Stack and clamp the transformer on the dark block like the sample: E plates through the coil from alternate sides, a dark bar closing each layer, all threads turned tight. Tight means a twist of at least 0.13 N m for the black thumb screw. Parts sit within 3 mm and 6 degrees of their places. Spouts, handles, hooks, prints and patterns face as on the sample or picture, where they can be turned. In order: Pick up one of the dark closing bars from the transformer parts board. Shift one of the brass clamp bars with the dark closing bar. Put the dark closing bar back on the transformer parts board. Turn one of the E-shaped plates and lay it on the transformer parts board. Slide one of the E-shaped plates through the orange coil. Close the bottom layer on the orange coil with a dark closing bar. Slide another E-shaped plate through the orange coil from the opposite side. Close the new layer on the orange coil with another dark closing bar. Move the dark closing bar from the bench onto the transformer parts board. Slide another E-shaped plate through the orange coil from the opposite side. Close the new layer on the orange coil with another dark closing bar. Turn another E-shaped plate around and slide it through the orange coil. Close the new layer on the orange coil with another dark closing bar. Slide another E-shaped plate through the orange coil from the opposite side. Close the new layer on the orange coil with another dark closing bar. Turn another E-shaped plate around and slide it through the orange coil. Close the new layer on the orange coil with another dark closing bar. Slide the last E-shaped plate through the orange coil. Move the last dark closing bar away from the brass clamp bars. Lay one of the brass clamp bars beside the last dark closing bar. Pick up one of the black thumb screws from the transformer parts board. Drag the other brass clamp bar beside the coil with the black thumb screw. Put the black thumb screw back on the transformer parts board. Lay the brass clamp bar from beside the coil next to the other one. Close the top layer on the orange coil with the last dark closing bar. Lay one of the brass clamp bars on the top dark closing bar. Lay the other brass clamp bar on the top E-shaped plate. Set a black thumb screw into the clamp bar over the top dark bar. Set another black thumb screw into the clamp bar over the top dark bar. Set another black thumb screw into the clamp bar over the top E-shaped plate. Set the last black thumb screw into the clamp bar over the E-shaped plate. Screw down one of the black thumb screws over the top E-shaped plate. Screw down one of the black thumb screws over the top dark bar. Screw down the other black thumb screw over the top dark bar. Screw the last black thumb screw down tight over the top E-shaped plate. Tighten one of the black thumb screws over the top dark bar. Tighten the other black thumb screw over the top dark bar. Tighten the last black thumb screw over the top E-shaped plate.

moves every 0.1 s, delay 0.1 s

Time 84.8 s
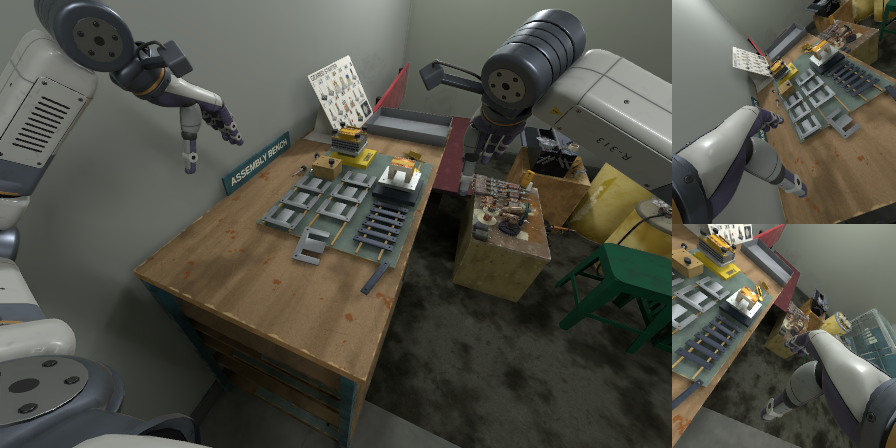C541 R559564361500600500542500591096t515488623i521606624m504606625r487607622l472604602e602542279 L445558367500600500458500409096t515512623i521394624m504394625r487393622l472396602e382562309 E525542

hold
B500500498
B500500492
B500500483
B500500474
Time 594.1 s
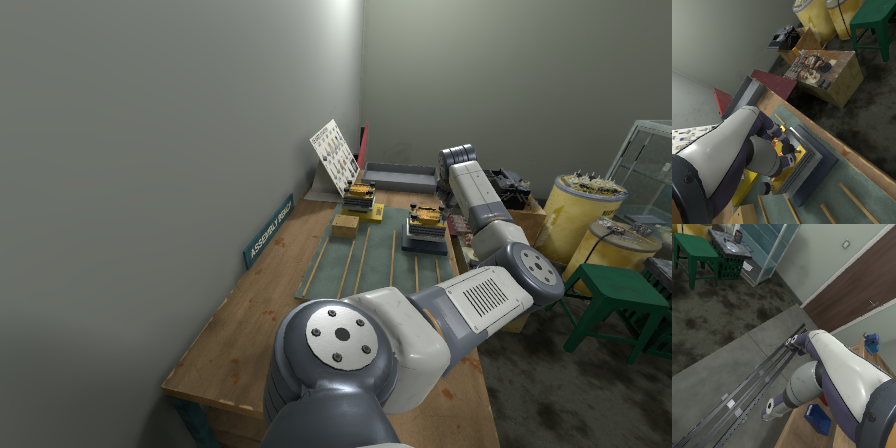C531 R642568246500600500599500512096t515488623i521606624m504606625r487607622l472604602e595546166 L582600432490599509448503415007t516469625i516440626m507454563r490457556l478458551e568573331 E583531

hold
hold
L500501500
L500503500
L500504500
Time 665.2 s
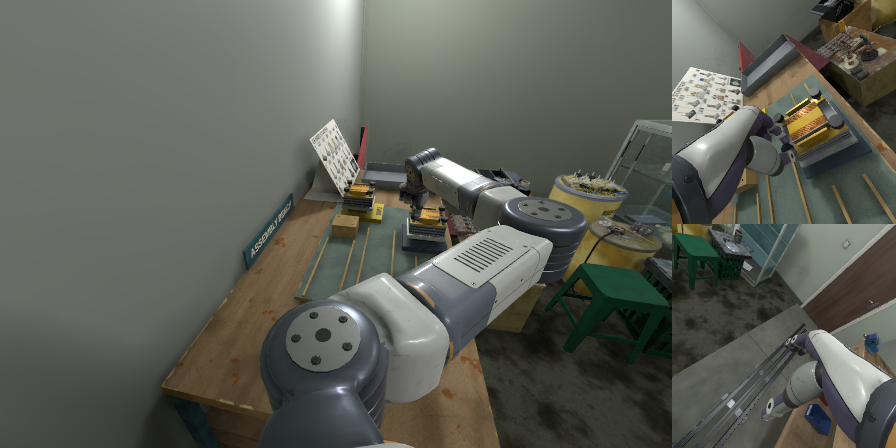C531 R642568246500600500599500512096t515488623i521606624m504606625r487607622l472604602e595546166 L561603437501600504479504402001t519464623i517440625m507455563r490458556l478458551e569554331 E583531

L496499501500510500500
hold
hold
Lt497479492i502521491r500499500
L496499501500499501500t498492497i500508497
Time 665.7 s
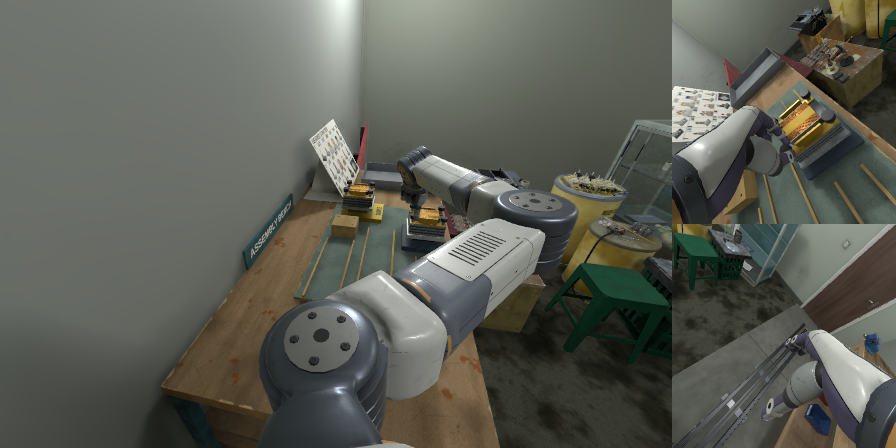C531 R642568246500600500599500512096t515488623i521606624m504606625r487607622l472604602e595546166 L561603437502600504467504406001t518464623i518441624m507455563r490458556l478458551e567552334 E583531

Lt500501500i500499500r500501500
L496500501500498500500t500503500i501497500r500501500
L496500501500498500500t500504500i501496500
L497500501500495500500t497507500i499494500m500501505r500501502l500501501
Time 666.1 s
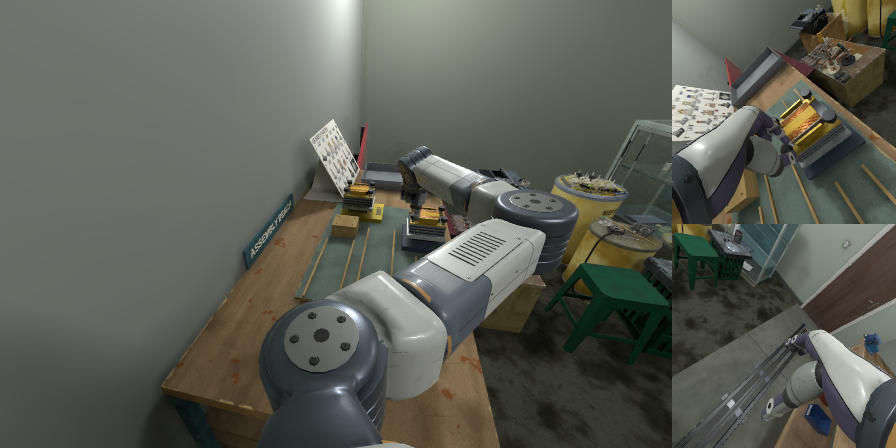C531 R642568246500600500599500512096t515488623i521606624m504606625r487607622l472604602e595546166 L561603437501600504468504405006t519467624i517438625m507455563r490459556l478458551e567552334 E583531

L498500500500482500500t496508500i498493500m500501506r500501506l501502505
L500500500500467500500i498496501m499500507r500501505l500501504e509508487
L501500500500460501500t499502501i499500501m499500506l501502504
L501500500500459501500m500500505r500500502l501502503
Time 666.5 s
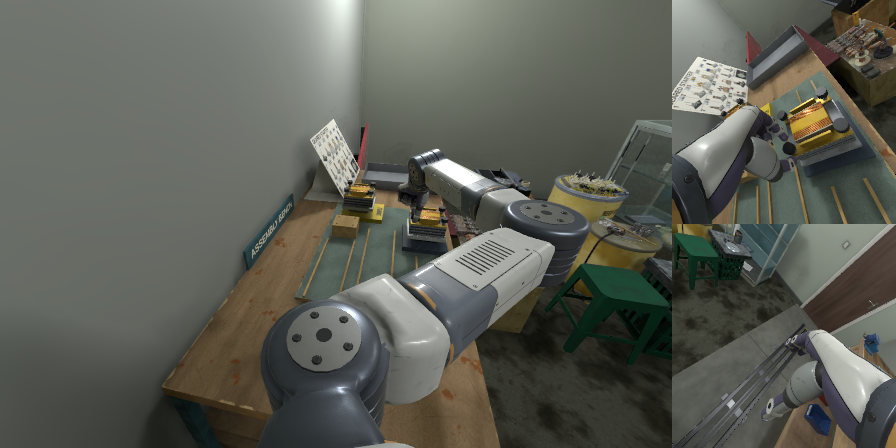C531 R642568246500600500599500512096t515488623i521606624m504606625r487607622l472604602e595546166 L560604437500600503499503400017t515475624i516431625m506456569r490460561l478460555e569555331 E583531

L501501500500458500500r500500502l501501503
L501500501500456500500m500500502r500500502
L500500501500458500500t499499500r500500502
L499500500501473500500r500500502l500500501
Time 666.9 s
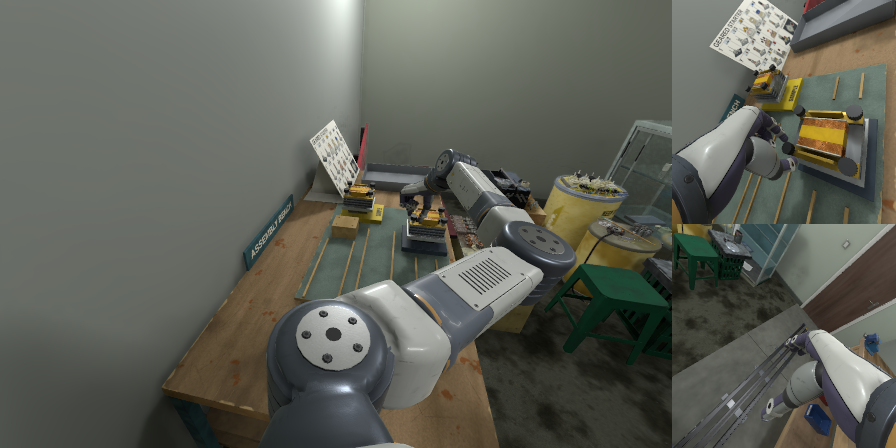C531 R642569246500600500599500512096t515488623i521606624m504606625r487607622l472604602e595546166 L561604437497600503557504418015t516474625i516432626m506456574r490460564l479461558e569564331 E583531

Lr500500502l500500501
L500499499500498500500i499500500
L500499500
hold
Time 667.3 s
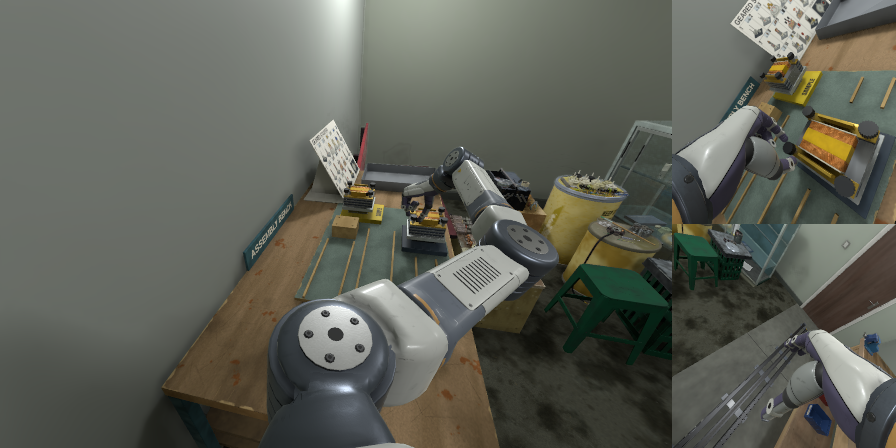C531 R642569246500600500599500512096t515488623i521606624m504606625r487607622l472604602e595546166 L560604437497600503569504428014t515474625i515432626m506457574r490460566l479461559e566566335 E583531

Lt500494500i500507500
L500501500500501499500
L500500500t500494500i500507500
L500500500500502500500t500494500
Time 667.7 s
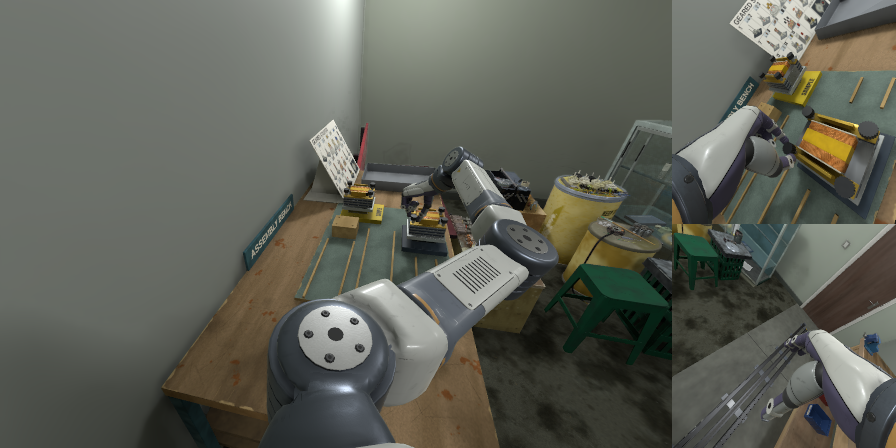C531 R642569246500600500599500512096t515488623i521606624m504606625r487607622l472604602e595546166 L560604437497600503569504428008t515469625i515437626m506456574r490460566l479461559e566566335 E583531

Lt501492498i502510497
L500500500500501500500t502481493i504521492m500500497r500499498l500499498
L500500500500503500500t503471487i506531485r500500497l501500497
L501500500500506500500t504469486i506531485m500500497l501499497
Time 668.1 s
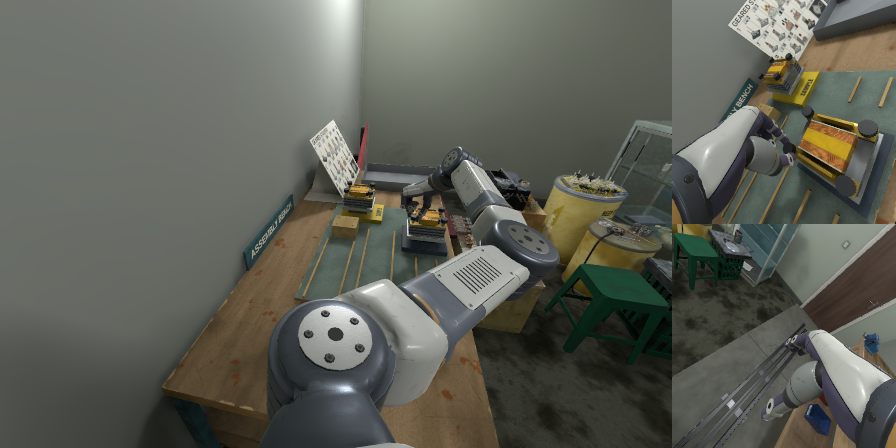C531 R642569246500600500599500512096t515488623i521606624m504606625r487607622l472604602e595546166 L560604437497600503568504426005t515468625i516439626m506456573r490460565l478461558e566566335 E583531

L501499500500511500500t503469486i505531485m500500497r500500497l501499497
L501499500500520500500m500500497r500500497e509492489
L501499500500527500500m500500497l500500498
L501499500500531500500m500500497r500500497l500500498
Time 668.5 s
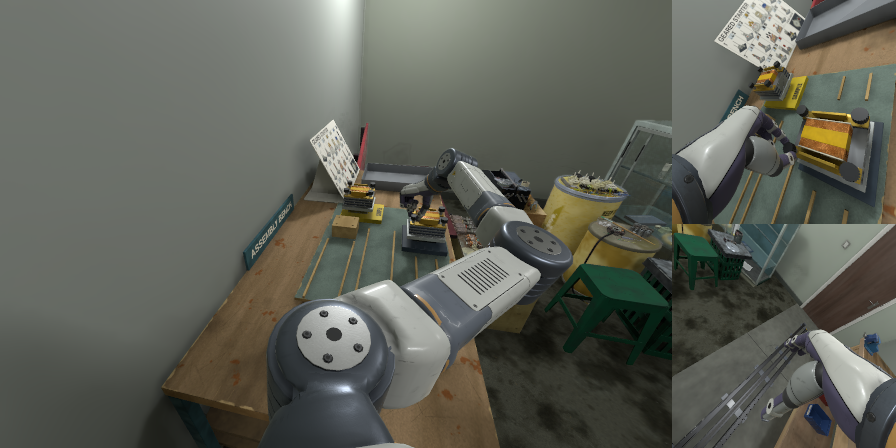C531 R642568246500600500599500512096t515488623i521606624m504606625r487607622l472604602e595546166 L560604437498600503551503414004t518467624i516439626m506456569r490460561l479460555e568565332 E583531

L502500501500532500500
L503500501500532499500t497470487i506532485m500500497r500499497l500499498
L503499501501529499500e498474503
L503499500501519500500t493471487i506532484m500500497l500499498
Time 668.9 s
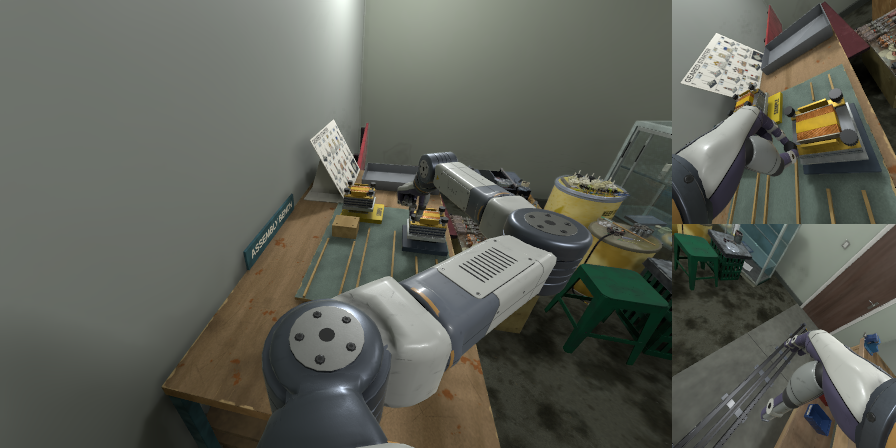C531 R642568246500600500599500512096t515488623i521606624m504606625r487607622l472604602e595546166 L560604437499600503509503400004t522466624i515439626m506456566r490459558l479459552e570557330 E583531

Lm500499498r500499499
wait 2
Lt496480492i505524490
Lt497494498i501507498
Lt500501500i500499500
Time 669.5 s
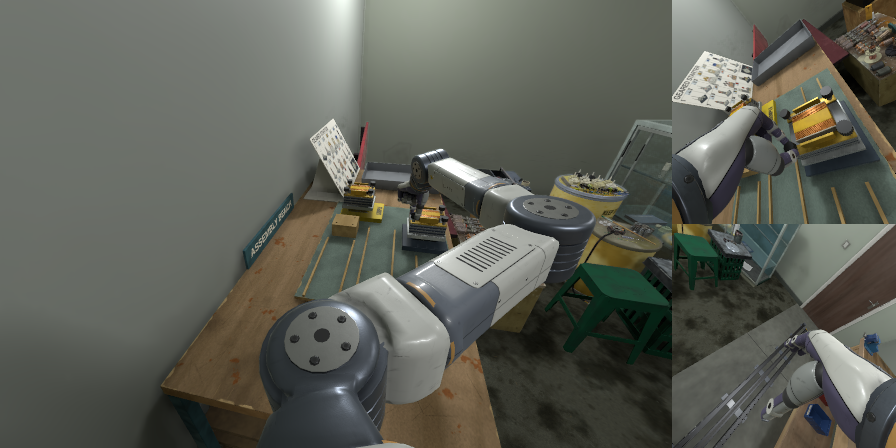C531 R642567246500600500599500512096t515488623i521606624m504606625r487607622l472604602e595545166 L560603437499600504499504400004t523466624i515439626m506455563r490458557l478459551e570552330 E583531

Lt499503500i500497500
Lt499505500i500495500m500501501r500500501l500500501
Lt496508500i500494499m500499503r500501504l501502503
Lt494505500i500495499m500501506l500502505
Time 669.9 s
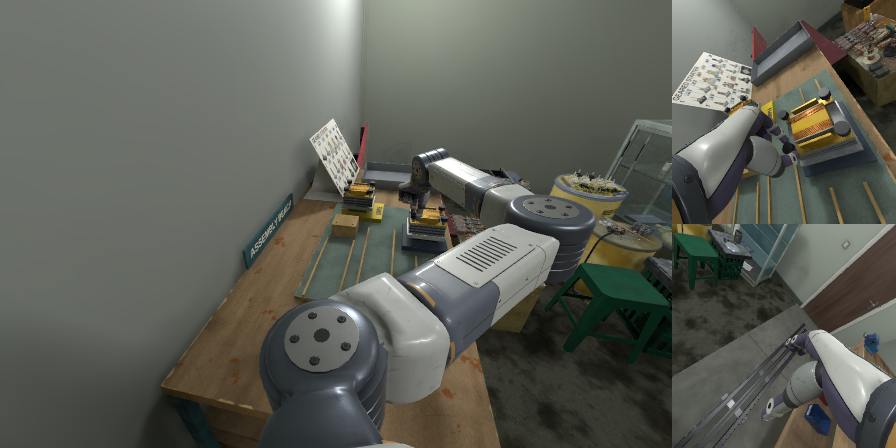C531 R642567246500600500599500512096t515488623i521606624m504606625r487607622l472604602e595546167 L560603437499600504498504400010t523470624i515435626m507455564r490458557l478459551e570552330 E583531

Li500498499m500501504r500503504l500501503
Lt496500500m500503505r500501505l500500502
Li500501500m500501504l500500502
Lm500501504r500499503
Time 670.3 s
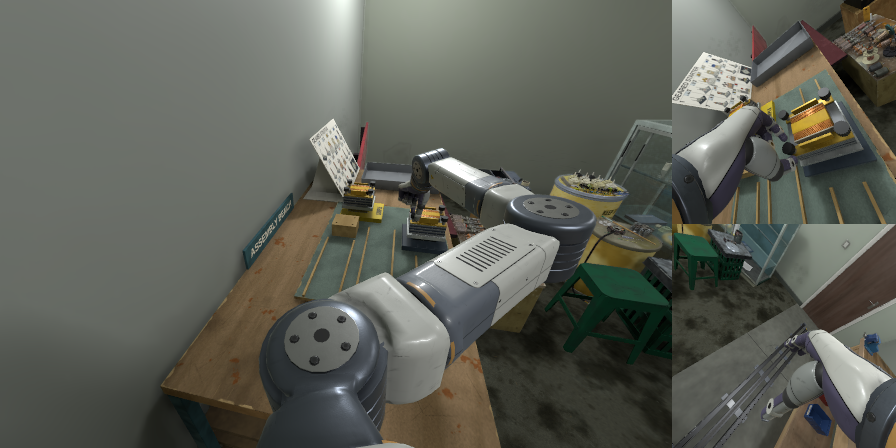C531 R642567246500600500599500512096t515488623i521606624m504606625r487607622l472604602e595546166 L560603437500600504498504400015t516474624i515431625m507457570r490461563l478460556e570552330 E583531

Lt499500500l500500502
Lm500499502r500499501
L500499500l501500502
L500494501
L501487503
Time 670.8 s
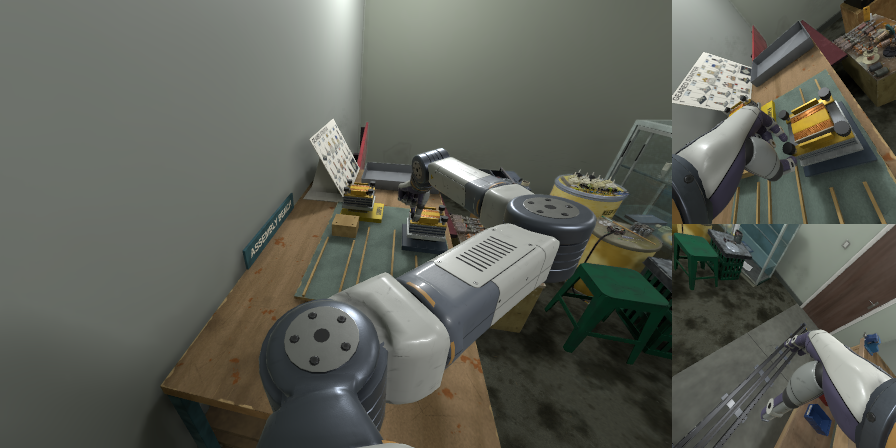C531 R642567246500600500599500512096t515488623i521606624m504606625r487607622l472604602e595546166 L560602437500600504498504400015t515474624i515432625m507457574r490460566l479461558e570552330 E583531

L502482509500498500500
L503483518500497500500
L505488527500496500500
L507496532500496499500
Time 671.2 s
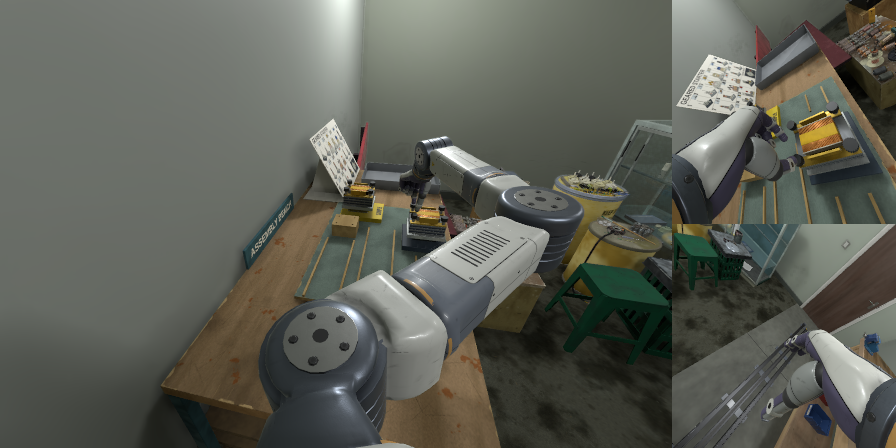C531 R642567246500600500599500512096t515488623i521606624m504606625r487607622l472604602e595546167 L561595442499600504501504400015t515474624i515432625m507457574r491459566l479461559e568551333 E583531

L506504529500496499500
L504509523500497500500
L503509514500498500500
L502508507
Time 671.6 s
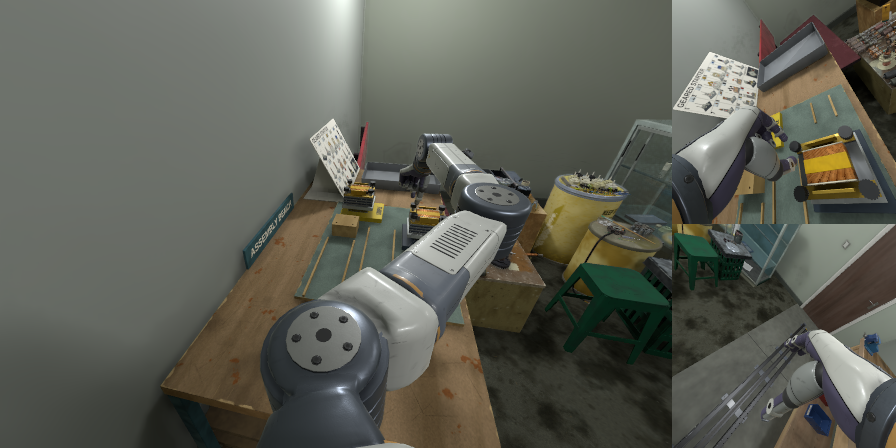C531 R642567246500600500599500512096t515488623i521606624m504606625r487607622l472604602e595546166 L564597453499600503506503400015t515474624i515432625m507457574r491459566l479461559e559554344 E583531

L501505503
L501503502
hold
hold
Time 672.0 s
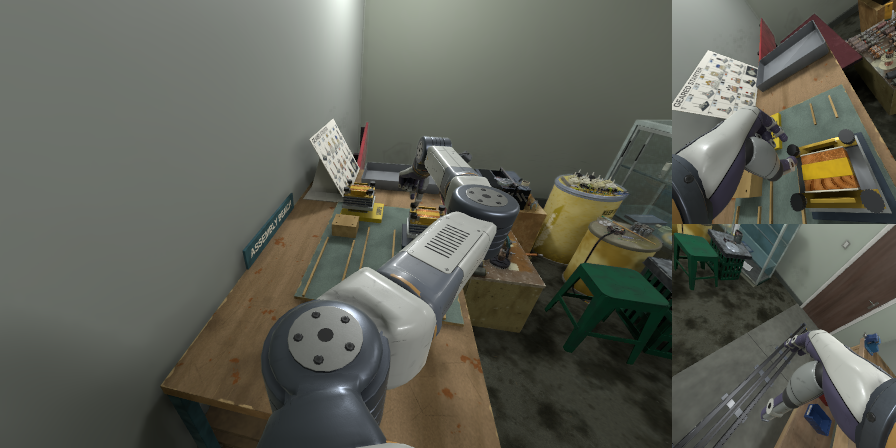C531 R642567246500600500599500512096t515488623i521606624m504606625r487607622l472604602e595546167 L564599455500600503506503400015t515474624i515432625m507457574r491459566l479461559e556556347 E583531

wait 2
L500505499
L500509500
L500509500
L500506500
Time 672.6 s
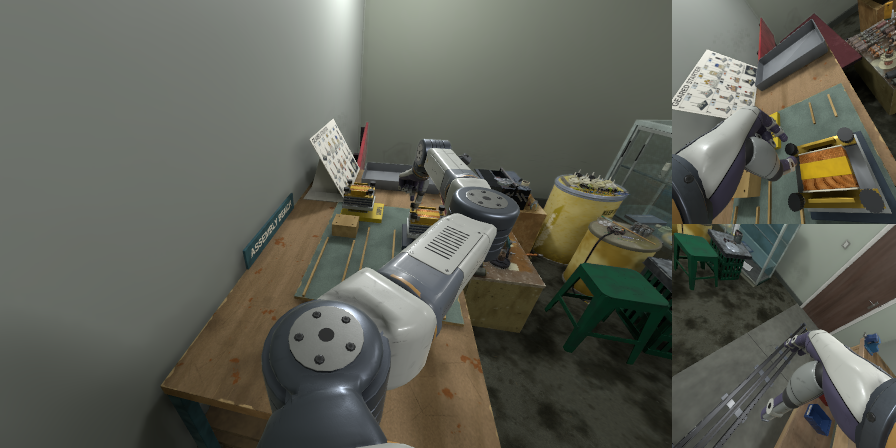C531 R642567246500600500599500512096t515488623i521606624m504606625r487607622l472604602e595546167 L564601454500600503506503400015t515474624i515432625m507457574r491459566l479461559e556557347 E583531

hold
hold
hold
hold
